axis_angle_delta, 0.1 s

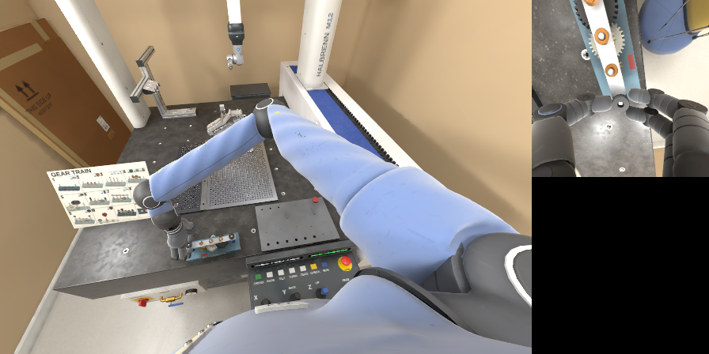R 524 206 66, 1 1 -100, -93 37 -1, 21, tips 0 -23 158, 15 21 160, -15 20 159. Base. Camera 133 -24 873, 63 -19 -75, -28 -96 0

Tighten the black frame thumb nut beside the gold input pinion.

position: 0.0 0.1 0.0; rotation: -0.01 0.01 1.00 24.7; gripper: 2.1; thumb: 0.0 0.1 0.0; index: 0.0 0.0 0.0; middle: 0.0 0.0 0.0
base: 0.0 0.0 0.0
